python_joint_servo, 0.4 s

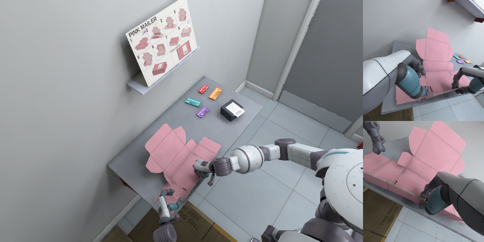R joints 43 27 -55 117 12 -92 60, 582 -5 901, -2 1 -100, 100 -1 -2, 0, tips 22 46 153, 32 63 154, 6 65 153. L joints 26 60 -35 111 81 -27 37, 603 200 952, -1 -79 -62, -100 2 -1, 40, tips 22 -28 153, 30 -88 154, 6 -89 154. Torso joints 550. Base. Camera 265 448 2212, 41 -42 -81, -76 -64 -5
right.servo_j([0.755, 0.474, -0.958, 2.044, 0.215, -1.604, 1.041])
right.gripper.move(0.000)
right.move_thumb(0.022, 0.046, 0.153)
right.move_index(0.032, 0.063, 0.154)
right.move_middle(0.006, 0.065, 0.153)
left.servo_j([0.456, 1.053, -0.606, 1.936, 1.407, -0.476, 0.652])
left.gripper.move(0.040)
left.move_thumb(0.022, -0.028, 0.153)
left.move_index(0.030, -0.088, 0.154)
left.move_middle(0.006, -0.089, 0.154)
torso.move(0.550)
base.move(0.000, 0.000, 0.000)

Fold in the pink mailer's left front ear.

right.servo_j([0.755, 0.473, -0.956, 2.039, 0.221, -1.604, 1.040])
right.move_thumb(0.021, 0.077, 0.140)
right.move_index(0.029, 0.049, 0.147)
right.move_middle(0.006, 0.058, 0.150)
left.servo_j([0.189, 1.055, -0.432, 2.202, 0.746, -0.559, 1.279])
left.gripper.move(0.039)
left.move_index(0.030, -0.086, 0.154)
left.move_middle(0.006, -0.089, 0.155)
